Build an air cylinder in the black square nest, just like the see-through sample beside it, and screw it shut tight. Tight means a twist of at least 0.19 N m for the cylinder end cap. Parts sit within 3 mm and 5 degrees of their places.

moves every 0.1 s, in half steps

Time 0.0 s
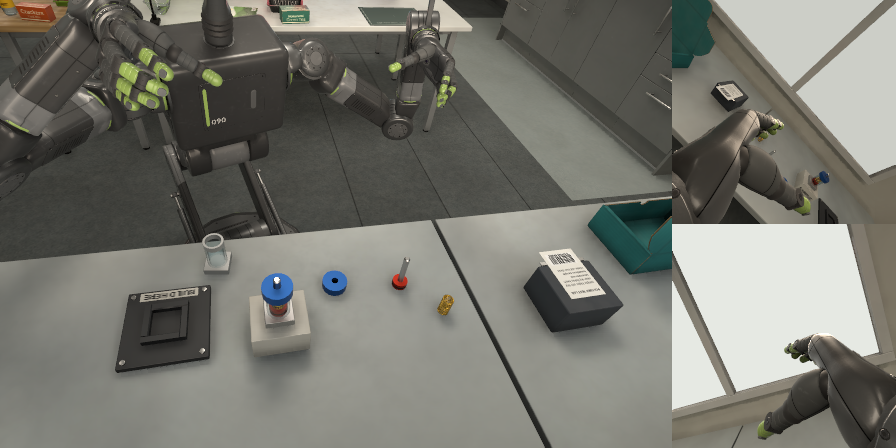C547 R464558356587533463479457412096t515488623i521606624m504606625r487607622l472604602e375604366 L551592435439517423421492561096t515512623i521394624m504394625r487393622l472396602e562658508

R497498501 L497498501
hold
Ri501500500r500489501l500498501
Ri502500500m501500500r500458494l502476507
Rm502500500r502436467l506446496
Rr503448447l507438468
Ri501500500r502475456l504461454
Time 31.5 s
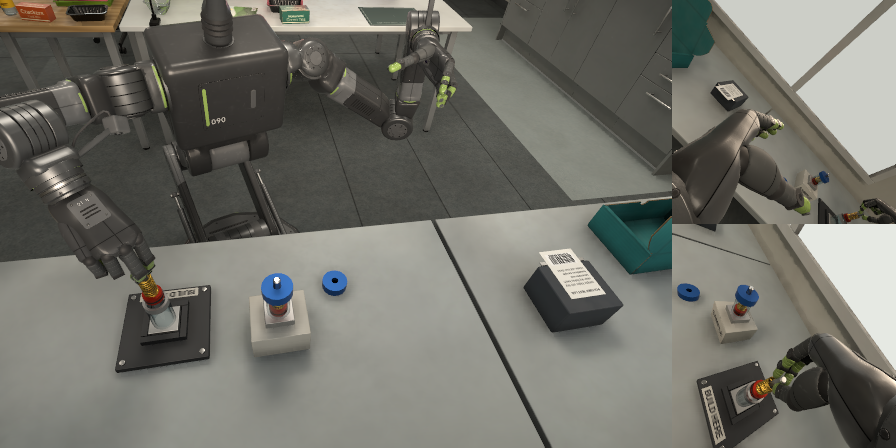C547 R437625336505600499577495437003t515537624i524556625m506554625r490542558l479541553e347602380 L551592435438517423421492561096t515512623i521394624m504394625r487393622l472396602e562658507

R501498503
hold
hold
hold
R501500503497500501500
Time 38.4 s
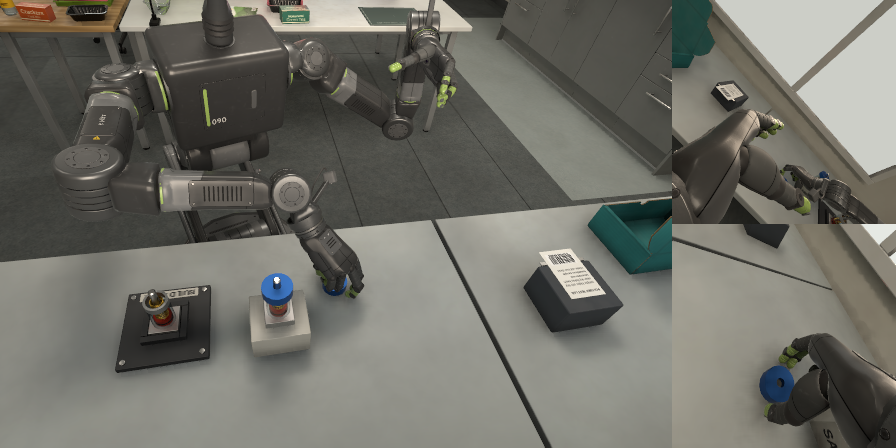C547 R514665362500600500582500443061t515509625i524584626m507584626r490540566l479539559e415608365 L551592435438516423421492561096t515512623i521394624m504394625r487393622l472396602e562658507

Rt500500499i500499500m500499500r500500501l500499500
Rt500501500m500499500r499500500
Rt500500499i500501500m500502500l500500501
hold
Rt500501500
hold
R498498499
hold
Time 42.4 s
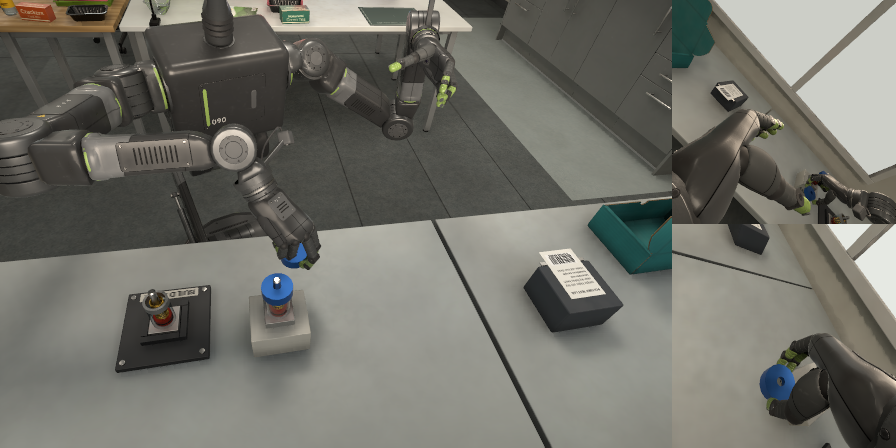C547 R491642361500600500581500442043t515516625i524575626m507575625r490543556l478542551e394597364 L551592435438516423421492561096t515512623i521394624m504394625r487393622l472396602e562658507

R398452482
R399456474502504501500
R398464463502504501500
R399472456502504501500
R400480450e411512529
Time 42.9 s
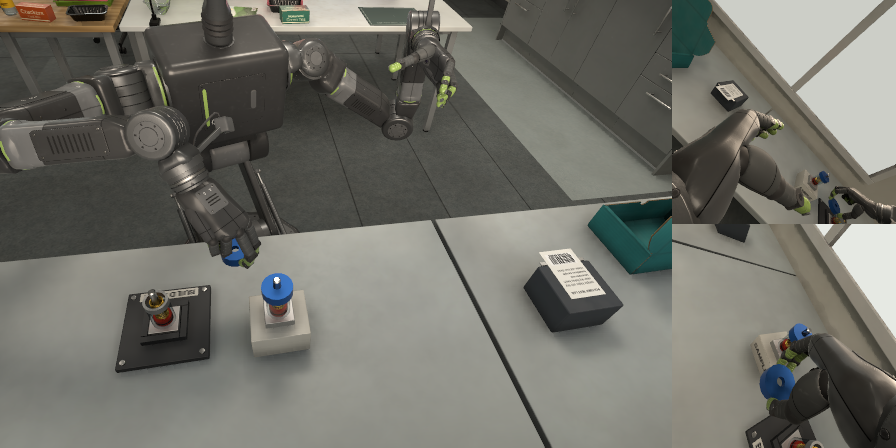C547 R466634353500600501579500439043t515516625i524575626m507575625r490543556l478542551e370597368 L551592435438516423421492561096t515512623i521394624m504394625r487393622l472396602e562658507

R401484448e418510532
R402490445500502500500
R405494444
R419498451500502500500
R433502459
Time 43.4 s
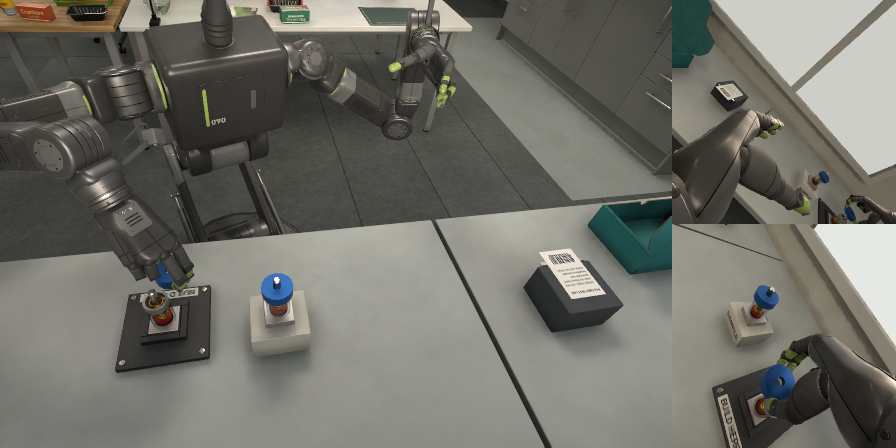C547 R444632340501600501579500438043t515516625i524575626m507575625r490543556l478542551e352602376 L551591435438517423421492561096t515512623i521394624m504394625r487393622l472396602e562658507

R450506470502502501500
R462506478
R479504488499502502500
R491500496
hold
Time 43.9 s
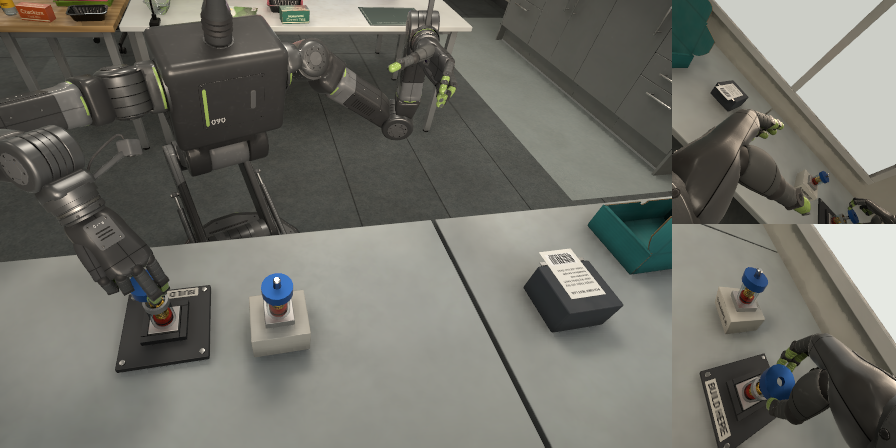C547 R437634335500600501578501437043t515516625i524575626m507575625r490543556l478542551e348604379 L551592435438517423421492561096t515512623i521394624m504394625r487393622l472396602e562658507

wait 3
R501498503
hold
R501498503
hold
hold
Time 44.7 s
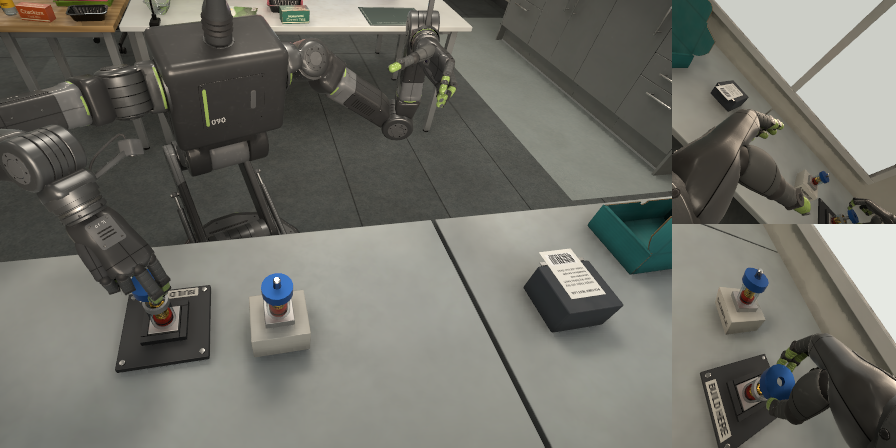C547 R438634336500600501578501437043t515516625i524575626m507575625r490543556l478542551e348604379 L551592435438517423421492561096t515512623i521394624m504394625r487393622l472396602e562658507

R499504502
R499508502502500501500
R499514502
R499516502
R499522502
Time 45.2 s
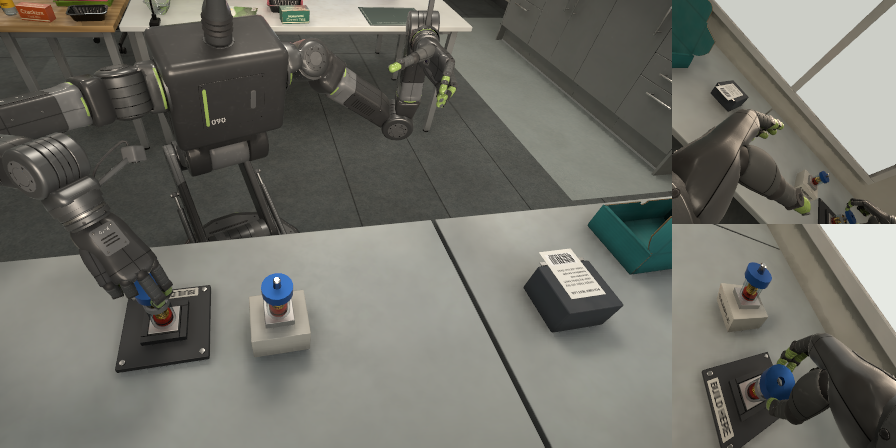C547 R438637336499600502578502437043t515516625i524575626m507575625r490543556l478542551e348605379 L551592435438517423421492561096t515512623i521394624m504394625r487393622l472396602e562658507

R499524502
R499524502
R499520502
R499516502
R499512502
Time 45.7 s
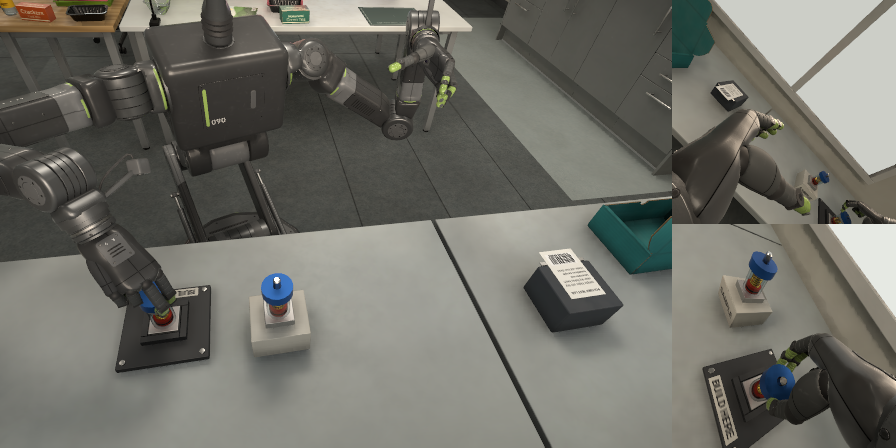C547 R438643336499600502578502437043t515516625i524575626m507575625r490543556l478542551e347607379 L551592435438517423421492561096t515512623i521394624m504394625r487393622l472396602e562658507

R499508502
R497508501
hold
R499500502
hold
hold
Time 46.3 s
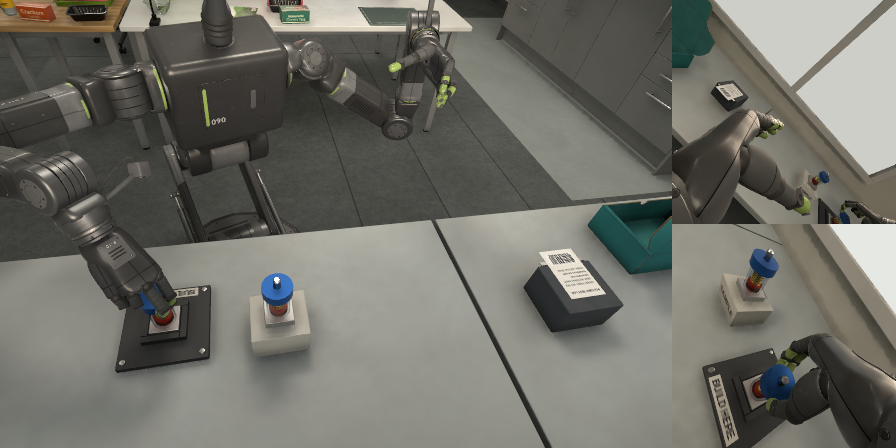C547 R438644336500600502578501437043t515516625i524575625m507574625r490543556l478542551e347607379 L551592435438517423421492561096t515512623i521394624m504394625r487393622l472396602e562658507

R499500502501538503500e506486496
R499500502501578503500
R498500504499606502500
R496500503500612500500
R496500503500618500500
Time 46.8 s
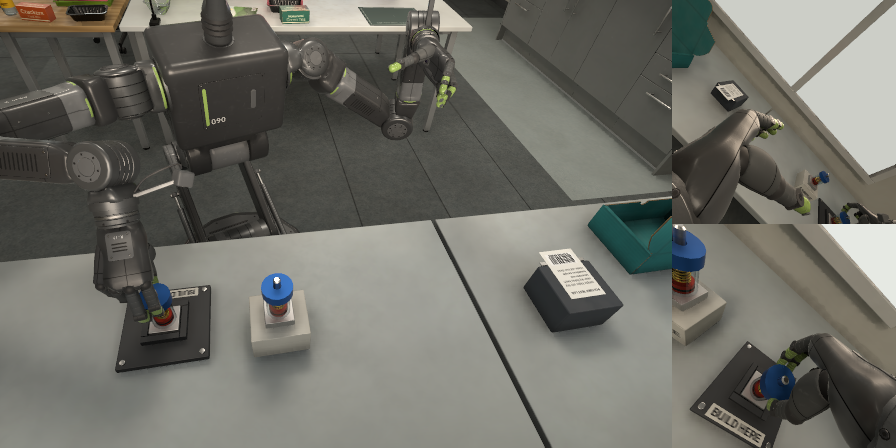C547 R438644336501600503517502402043t515516625i524575625m507575625r490543556l478542551e353604375 L551592435438517423421492561096t515512623i521394624m504394625r487393622l472396602e562658507

R498500504499618502500e591470457
R500500504501620503500e603462460
R500500504501620503500e602448471
R500500504501620503500e604426485 Le499500497
R500500504501618503500e599416501
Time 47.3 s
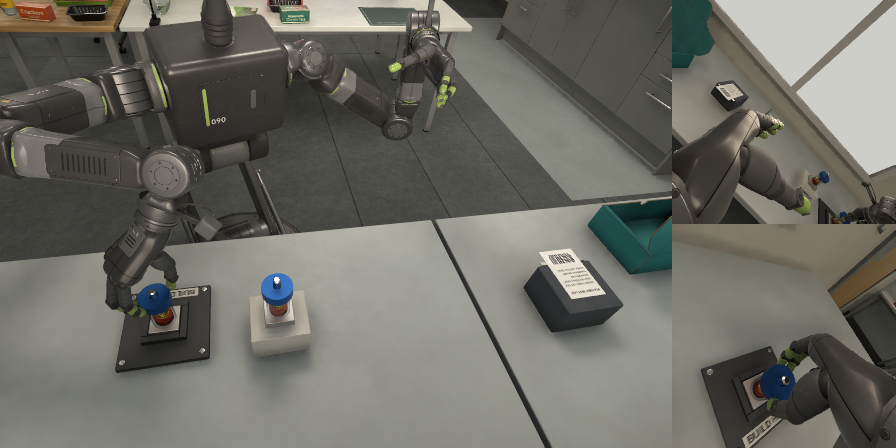C547 R438644336502600501426502433043t514516625i524575625m507575625r490543556l478542551e376593368 L551592435438517423421492561096t515512623i521394624m504394625r487393622l472396602e562658507

R501500503502618501500e595432505
R501498503500620500500
R501500503500620500500e571494496
R501500503502618501500t504519496e561498498
R501500503502618501500e554490503
